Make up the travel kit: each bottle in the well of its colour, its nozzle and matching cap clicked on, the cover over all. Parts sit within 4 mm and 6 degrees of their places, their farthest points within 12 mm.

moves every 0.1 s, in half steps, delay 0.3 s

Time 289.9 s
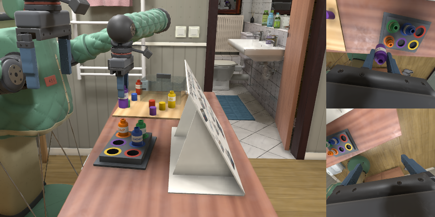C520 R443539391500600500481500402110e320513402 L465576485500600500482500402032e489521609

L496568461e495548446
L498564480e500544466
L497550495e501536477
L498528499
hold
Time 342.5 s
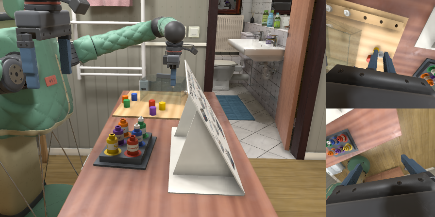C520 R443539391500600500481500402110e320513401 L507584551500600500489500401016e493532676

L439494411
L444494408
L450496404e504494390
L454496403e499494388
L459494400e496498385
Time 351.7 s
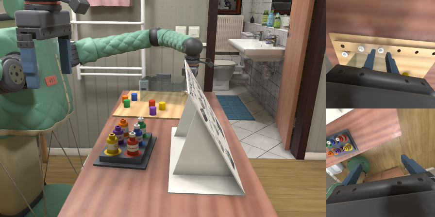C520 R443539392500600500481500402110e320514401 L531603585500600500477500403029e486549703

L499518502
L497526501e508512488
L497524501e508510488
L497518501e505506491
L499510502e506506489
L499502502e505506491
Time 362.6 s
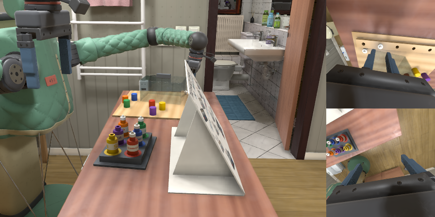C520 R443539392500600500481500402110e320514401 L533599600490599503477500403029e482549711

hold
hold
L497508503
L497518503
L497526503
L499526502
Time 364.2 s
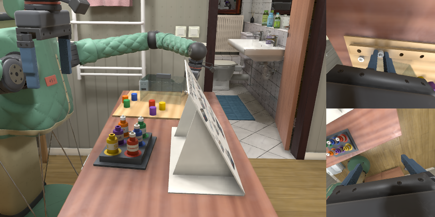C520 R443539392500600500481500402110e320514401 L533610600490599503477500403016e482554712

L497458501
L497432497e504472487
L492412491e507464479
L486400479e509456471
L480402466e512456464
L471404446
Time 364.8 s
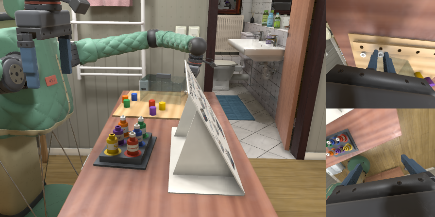C520 R443539392500600500481500402110e320514401 L533602600490599503477500403016e482551711

L463422433
L456442416
L450462408e529472423
L448480403e531480420
L446490400e530484415
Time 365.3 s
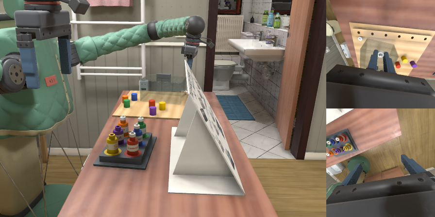C520 R443539391500600500481500402110e320514401 L527578588490599503477500403016e484539702

L448498403e528490414
L446498400e527492412
L446498402e524492407
L446500402e521490404
L446500400e518490401
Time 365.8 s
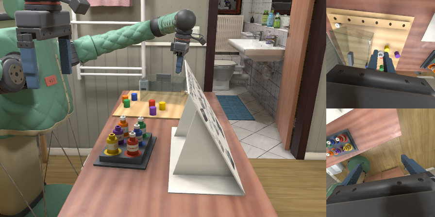C520 R443539391500600500481500402110e320513401 L514573562490599503477501403016e491532683

L448500403
L446500400
L446500400
L446500400e504494392
L446500402e499494392
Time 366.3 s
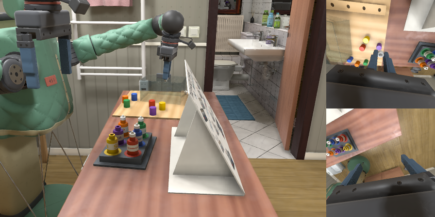C520 R443539391500600500481500402110e320513401 L500574535490599503477501403016e495529659

L446498402e496496391
L448500403e492502390
L450500404e487502391
L446502400e483504385
L446504400e479506386
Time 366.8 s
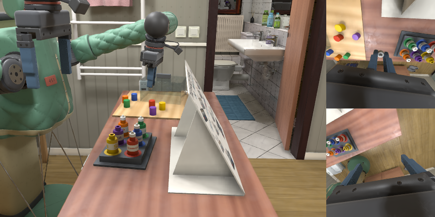C520 R443539391500600500481500402110e320513401 L486574508490599503477501403016e495526633

L446508400e475512384
L449516405e472516392
L451526412e472522398
L458540427e476530412
L471546448e484534434
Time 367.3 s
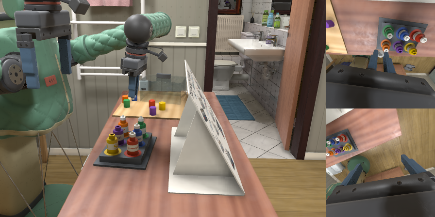C520 R443539391500600500481500402110e320513401 L472576481490599503477501403016e490525606

L483542474e493532458
L492530491
L497516501
hold
hold
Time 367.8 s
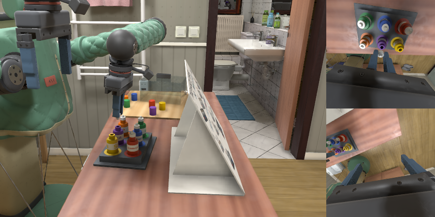C520 R443539391500600500481500402110e320512402 L463586464490599503477501403016e485530588

hold
L499504502
L499510502
L499512502
L499508502
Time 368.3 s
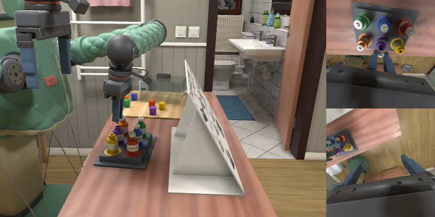C520 R443539391500600500481500402110e320513402 L463589464490599503477500403016e486532588

L499508502
L497508501
hold
L499506504
hold
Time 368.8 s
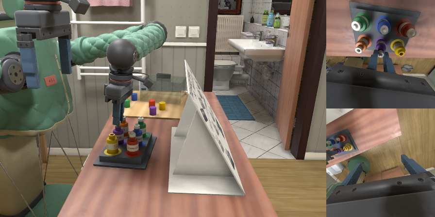C520 R443539392500600500481500402110e320513402 L463592463490599503477500403016e486533588

hold
L499508502
L499512502
L497514503
L497516503
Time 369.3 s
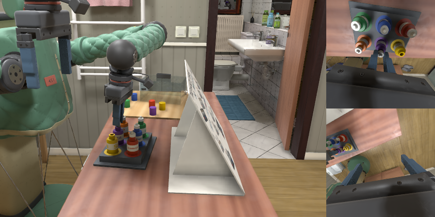C520 R443539392500600500481500402110e320513401 L463592463490599503477500403016e486534588

L499518502
L499522502
L497522503
L497524503
L499522504
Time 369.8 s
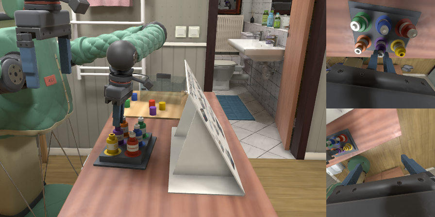C520 R443539392500600500481500402110e320513401 L463593463490599502477500403016e486534588

L499522504
hold
hold
L497510501
L497498503
L497496503e495500490
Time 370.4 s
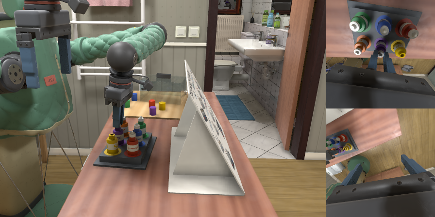C520 R443539392500600500481500402110e320513401 L463594463490599502477500403016e486535588

L499496504498500499513
hold
hold
hold
L499496504
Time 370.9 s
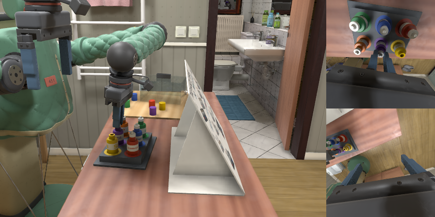C520 R443539391500600500481500402110e320513402 L463594463490599503477500403016e486534588

L499480504
L501462511
L508448528500496500500
L516446547500490500500
L529456573500486500500e517480558
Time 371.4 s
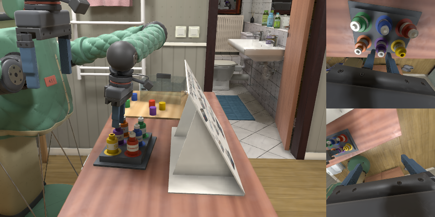C520 R443539391500600500481500402110e320513402 L463592464490599502477500403029e486533588

L537470592500484500500e523484579
L543480600500482500500e525494590
L542490604500480500500e524500594
L542494604502480501500e519502595
L542492604502480501500e516502594
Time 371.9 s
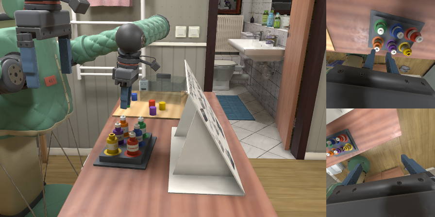C520 R443539392500600500481500402110e320513402 L469581478490600501486500401029e490527603

L543492607500480500500e513504597
L543492607500480500500e508504597
L541492606500480500500e505506594
L542490604500480500500e501508593
L543492607500480500500e496508596
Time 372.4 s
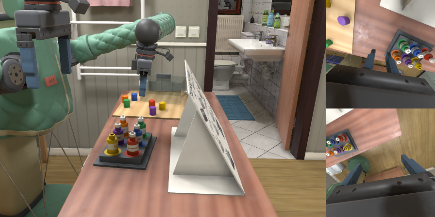C520 R443539391500600500481500402110e320513401 L481580505490600499504500400029e495525632

L542494604502480501500e492508590
L544492605502480501500e489508591
L543492607500480500500e485508592
L542492604500480500500
L543492607500480500500
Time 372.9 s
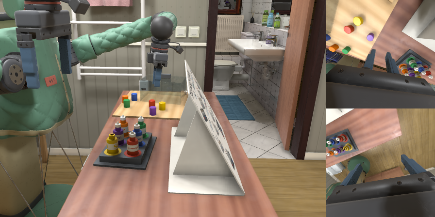C520 R443539392500600500481500402110e320513401 L493578533490599497522500403029e494526661

L543492607500480500500
L545494607502480501500e473512582
L542494604502482501500e471510575
L542492604500482500500e469512574
L542490604500480500500e468516572
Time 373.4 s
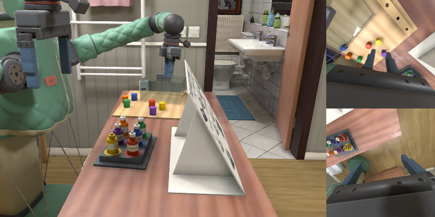C520 R443539392500600500481500402110e320513401 L505577560491599495540499408029e488528688

L542492604500480500500e467516567
L542494604500480500500e467518563
L542492602501480498500e466516558
L536494590503484499500e472514546
L529498573502488501500e481514534
